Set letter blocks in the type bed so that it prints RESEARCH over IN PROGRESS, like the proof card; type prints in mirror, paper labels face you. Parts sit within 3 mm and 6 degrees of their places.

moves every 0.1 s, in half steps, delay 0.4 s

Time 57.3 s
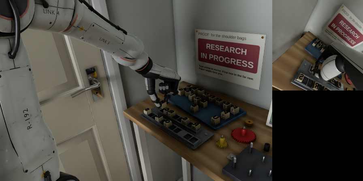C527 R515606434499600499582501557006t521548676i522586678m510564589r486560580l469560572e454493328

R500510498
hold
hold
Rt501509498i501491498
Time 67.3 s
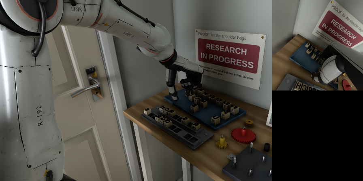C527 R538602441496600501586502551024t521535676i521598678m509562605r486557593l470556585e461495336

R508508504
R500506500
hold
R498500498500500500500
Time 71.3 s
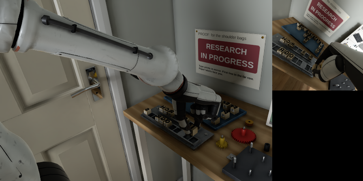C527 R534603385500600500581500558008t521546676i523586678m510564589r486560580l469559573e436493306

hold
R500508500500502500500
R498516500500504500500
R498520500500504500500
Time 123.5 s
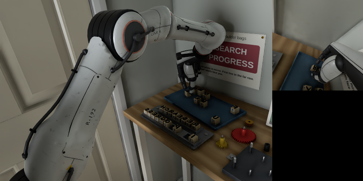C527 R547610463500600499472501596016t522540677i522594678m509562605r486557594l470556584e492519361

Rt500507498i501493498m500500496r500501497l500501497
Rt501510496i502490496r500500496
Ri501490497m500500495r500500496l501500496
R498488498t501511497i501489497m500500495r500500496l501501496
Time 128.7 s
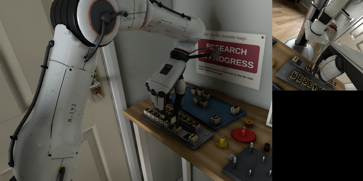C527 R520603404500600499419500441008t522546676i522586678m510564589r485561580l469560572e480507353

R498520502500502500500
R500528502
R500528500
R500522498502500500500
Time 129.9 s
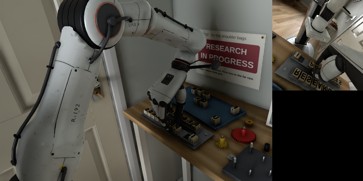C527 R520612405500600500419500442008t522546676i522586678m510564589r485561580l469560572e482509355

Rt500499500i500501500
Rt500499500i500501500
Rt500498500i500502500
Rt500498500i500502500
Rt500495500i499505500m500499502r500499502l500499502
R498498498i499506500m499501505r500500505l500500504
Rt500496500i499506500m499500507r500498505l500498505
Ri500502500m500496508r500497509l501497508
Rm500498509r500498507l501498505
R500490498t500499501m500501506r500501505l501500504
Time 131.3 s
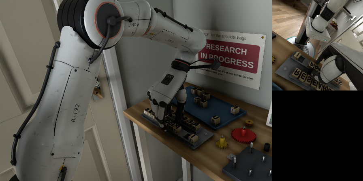C527 R520612405500600500419500442018t521539676i521596678m509561599r486557589l469556581e482509355

R506472508500484500500
R515484521500464500500
R526494536498444500500l501500500
R533498548498426498500
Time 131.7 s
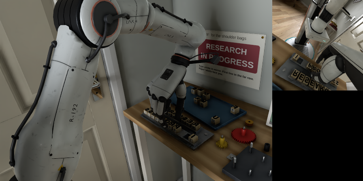C527 R520606405500600500419500442024t521535677i522598678m509563604r486558593l469556583e481508354

R539502556500416498500
R541500558500412498500
R541500558500412496500
R541500558500410496500
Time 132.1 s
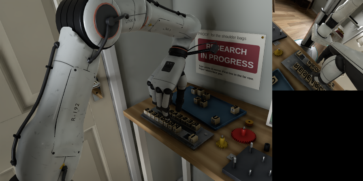C527 R524602409499600501437500423024t521535677i522598678m509562605r486557594l469555585e481510358

R541498558500408496500
R543498559502410496500
R543498560502410496500
R543498560502410496500
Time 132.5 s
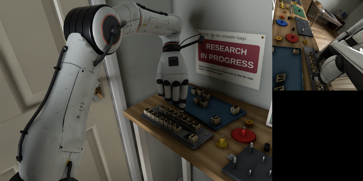C527 R533602422498600500496500400024t521535677i522598678m509562605r486557594l470556584e478516367

R541496558504410498500
R543496560504410498500
R543496559504412496500
R541498558506410498500
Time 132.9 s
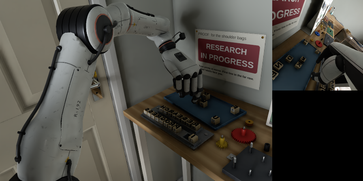C527 R542602435498600499560500420024t521535677i522598678m509562605r486557594l470556584e474514368

R541498558506412498500
R539500552506420498500
R534504544506434498500
R522508527508458498500
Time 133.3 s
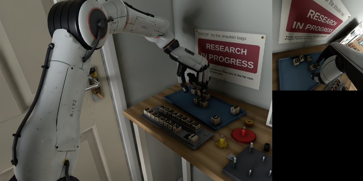C527 R552602448498600497597501475024t521535677i522598678m509562605r486557594l470556584e473511364

R511512515506478498500
R504510504506490498500
R500508500
hold
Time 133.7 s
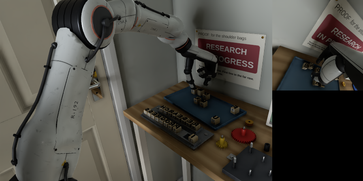C527 R560603459499600496594503534024t521535677i522598678m509562605r486557594l470556584e477510361

hold
hold
R498508500500500500500t500505500i500496500
R498518500
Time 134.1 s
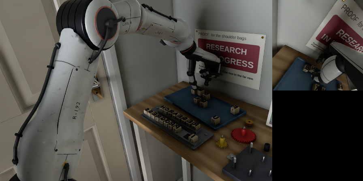C527 R562606461499600498590501545024t521535677i522598678m509562605r486557594l470556584e479511361

R498524498t500505500i500496500
R500522498t500506500i500493500
R500516498t500510500i500489500
R500510498t500502499i500497499r500500499
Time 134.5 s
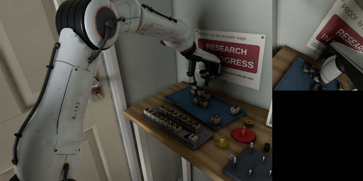C527 R562606461500600499590501544023t521535677i522597678m509562605r486557594l470556584e479511361

R498504498t501507498i501493498m500500497r500501497l500500498
Rt501511497i501490497m500500495r500500496l501500496
Rt501513497i501489497r500500496l501501496
R500498500m500500495r500500496l501501496
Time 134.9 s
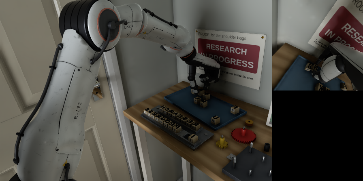C527 R561612461499600499590501544011t521544677i522590678m509561605r486557594l470556584e479512362

Rm500500496r500500496l501501496
Rm500500496r500501496
R498488498m500500496r500501496l500501497
R498476498m500500496r500501496l500501497
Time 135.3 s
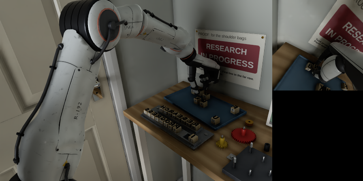C527 R561612461500600499590501544007t521546676i522587678m509562601r486557590l470556581e479512362

R498464498m500500496r500501496l500501497
R498458496m500500496r500501496l500501497
R496458492500506500500
R495466486500514500500m500501497r499502498l500501498
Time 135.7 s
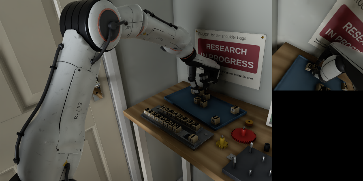C527 R561612461499600499590501544007t521546676i522586677m509562596r486558585l470557577e479512362

R486480469500534500500
R479490451498556500500
R474498436498574500500
R470498430498584500500
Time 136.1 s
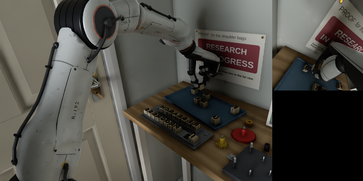C527 R561604461500600499590501543006t521547676i522586677m509562591r486559581l469559573e478510360

R466500424496588502500
R466500422496590502500
R466502422496590502500
R466502422496590502500
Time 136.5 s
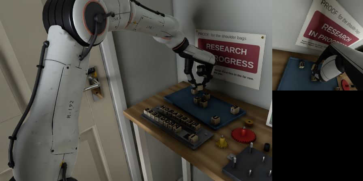C527 R557601451499600501600501505006t521547676i522586677m509563590r486560580l469559572e473507358

R468502422494590504500
R468502424494590504500
R468502426496590504500
R468502424498590506500
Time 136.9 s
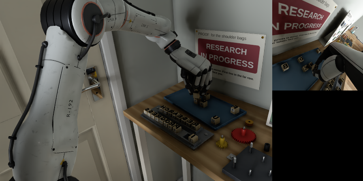C527 R550601435500600502581501442006t521548676i522586677m509563590r486560580l469559572e472508361

R470502422498588506500
R468500422498590504500
R468500424498590504500
R468500426498588506500
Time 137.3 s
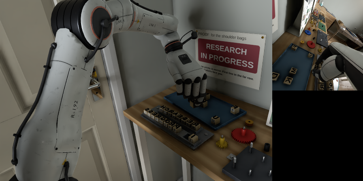C527 R543601419501600502526501403006t521548676i522586677m509563590r486560580l469559572e476511362

R472502430498580506500
R477506443500566504500
R484510461500544504500
R491510479500522504500
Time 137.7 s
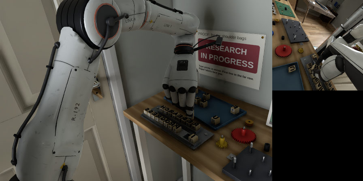C527 R536601403502600502460502408005t521548676i522586677m509563590r486560580l469559572e481509356

R495510490500510502500
R498506496
R498502498
hold
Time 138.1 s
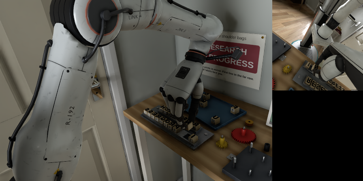C527 R531602391501600501421501438005t522548676i522586677m509563590r486560580l469559572e482505348

hold
hold
R498506498500502500500
R498516498
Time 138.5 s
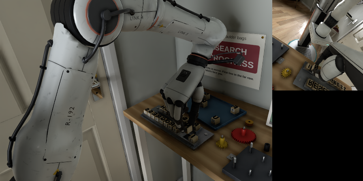C527 R530604390500600501419500442005t522548676i522586677m509563590r486560580l469559572e482505347

R498520498500502500500
R498520498
R500518498
R500516498t501507498i501493498r500501499
R498512498t500502499i500498499
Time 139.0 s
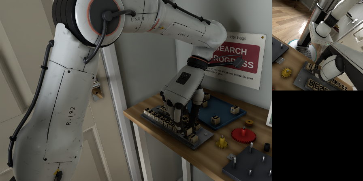C527 R530606390500600501418500443005t522548676i522586677m509563590r486560580l469559572e483506347

R498508498t500499500i500501500r500499500
Rt500499500i500501500r500499500
Rt500498500i500502500
Rt500498500i500502500
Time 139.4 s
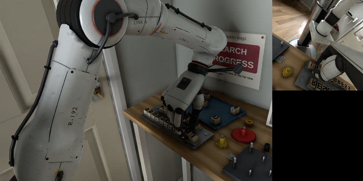C527 R530611390500600500418500443005t522548676i522586677m509563590r486560580l469559572e484507348

Rt500494500i499505500m500499502r500500502l500499502
Rt500494500i499505500m500497505r500499505
Rt500495501i499504501m500499510l500499506
R500492498i500502501m500500507r500498509l502496506
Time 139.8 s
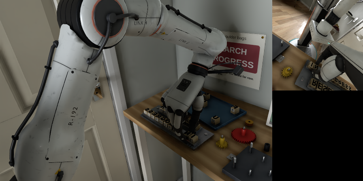C527 R530611390500600501418500443009t521546676i522588677m509563590r486560580l469559572e484507348

R498472498i500501501m500500505l501498508
R498446498t500496500i500504500m499500503r500499506
R498420498t500490500i500509500m499500503r500500503l500501504
R498408500t500487500i500512500m500500503r500500503
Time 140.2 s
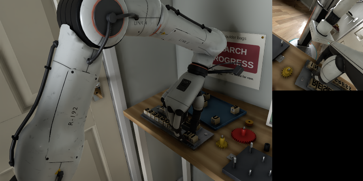C527 R530611390500600501418500443017t521539676i521594678m509561597r486558584l469558576e484507348

R492412506m500500503l501500502
R481432517m500500503l501499501
R462462538m500501503
R440488561
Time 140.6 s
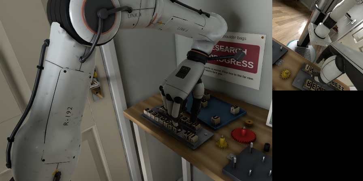C527 R530598390500600501418501443027t521533677i522600678m509561601r486557592l469556583e481504346

R424498576
R419500580
R426498572
R441498559
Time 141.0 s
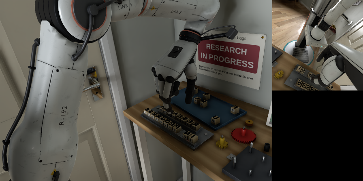C527 R525586396500600501418501443038t521526677i522607678m509561605r486557594l470555584e478502345

R462498536
R481498517
hold
hold
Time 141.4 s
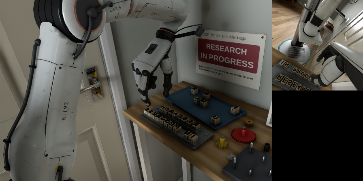C527 R509586412501600500418500443038t521525677i522607678m509562605r486557594l470555584e474504352

hold
R500500498
hold
hold
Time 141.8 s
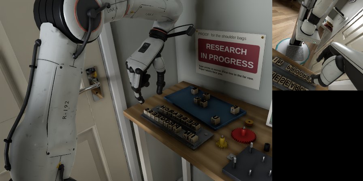C527 R505586416500600500418500443038t521525677i522607678m509562605r486557594l470555584e473505354

hold
hold
hold
hold
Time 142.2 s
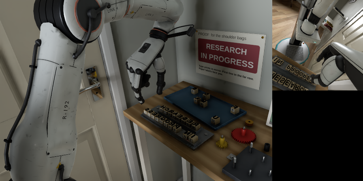C527 R505586416500600501418500443038t521525677i522607678m509562605r486557594l470555584e473505354

hold
hold
hold
hold
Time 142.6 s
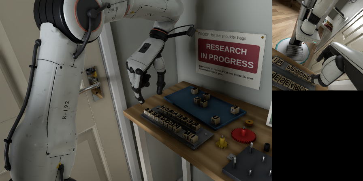C527 R505586416500600501418500443038t521525677i522607678m509562605r486557594l470555584e473505354

done
